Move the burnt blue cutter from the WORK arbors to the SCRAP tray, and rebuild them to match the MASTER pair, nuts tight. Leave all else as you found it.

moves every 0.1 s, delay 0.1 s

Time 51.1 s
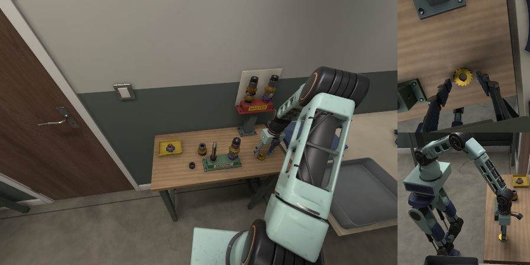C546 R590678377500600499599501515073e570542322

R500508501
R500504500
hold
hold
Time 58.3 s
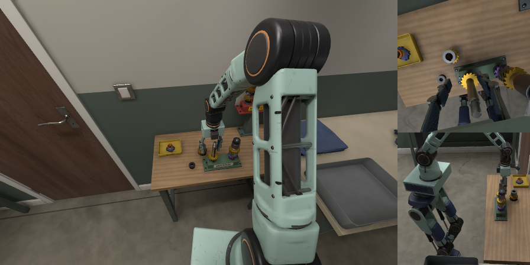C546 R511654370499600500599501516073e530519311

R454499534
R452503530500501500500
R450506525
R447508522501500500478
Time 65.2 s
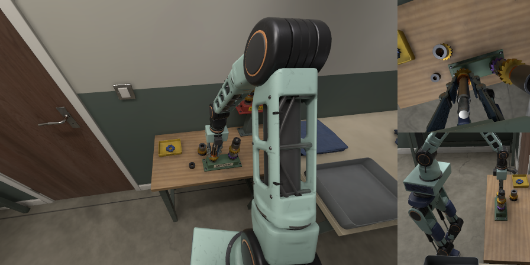C546 R517658363500600499599500512034e530519310

R500500500
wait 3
R500500500500500500517
hold
hold
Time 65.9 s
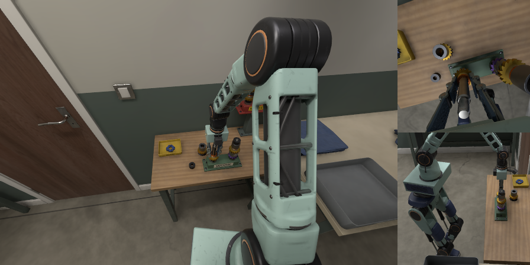C546 R517658363500600499599500512037e530519310

hold
hold
hold
R500498501
R501492502
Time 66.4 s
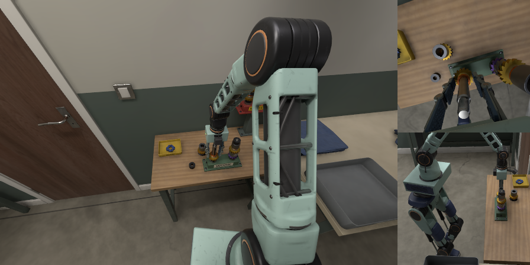C546 R517658363500600499599500512051e530519310

R502486509
R505484525500499500500
R502487538500499500523
R490496541
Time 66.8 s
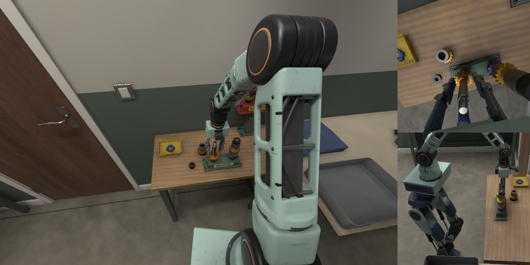C546 R518653368500600500599500513051e531518310

R476505535500499500500
R465515523
R465519512501499500500
R476519504501499500500
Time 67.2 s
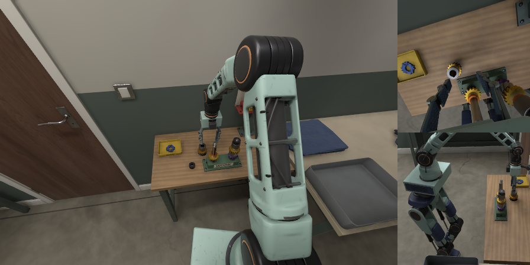C546 R509654383500600499599501514074e526527318

R488514501
R496507500
hold
R500500499
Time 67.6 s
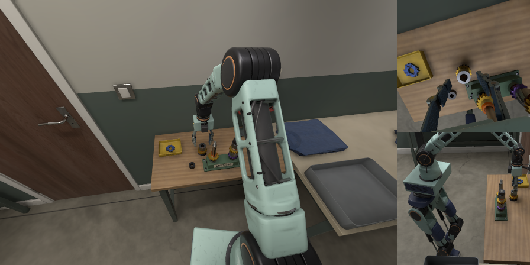C546 R502660384500600499599500515074e522531322

hold
R500504500
R500514499
R500528499
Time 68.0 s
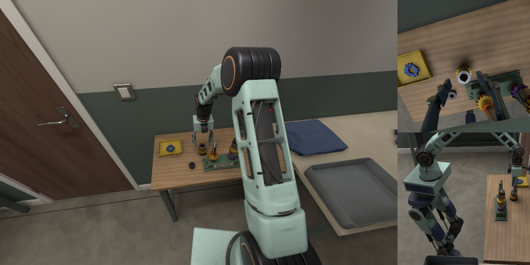C546 R502661384500600499599500515074e522531322

R500542499
R500544500
R500532500
R500518500
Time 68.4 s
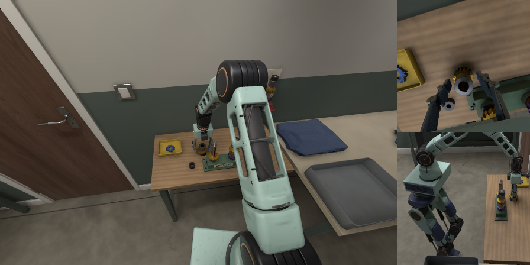C546 R502676383500600499599500515074e521540328

hold
hold
hold
R500500500500500500460
